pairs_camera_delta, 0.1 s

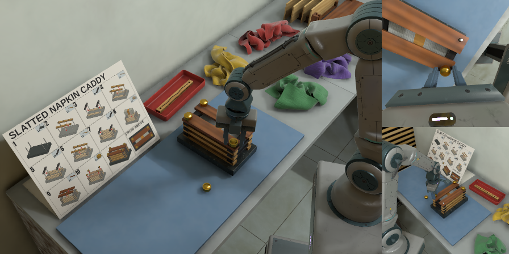R 128 42 1264, 0 68 73, 99 12 -11, 35. Base. Camera 1091, 0 -68 -73

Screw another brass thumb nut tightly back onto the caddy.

position x=+0 y=+0 z=-1 rotation rx=+0.2 ry=-19.5 rz=-20.8 | base forward=+0 left=+0 turn_left=+0.0
